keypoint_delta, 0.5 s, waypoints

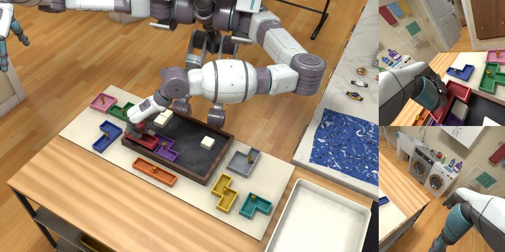R -587 776 982, 0 100 0, -27 0 -96, 119, tips 21 -14 152, 30 130 154, 6 130 155. L -157 988 821, -5 100 3, 91 4 41, 5, tips 22 -45 153, 33 -70 155, 9 -70 154. Base. Camera 1092, 1 76 65, 100 -2 0

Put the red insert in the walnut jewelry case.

R500500500t500500500i500500500 L499506500499500499508501503t500494498i499503499m500503499 B500500500
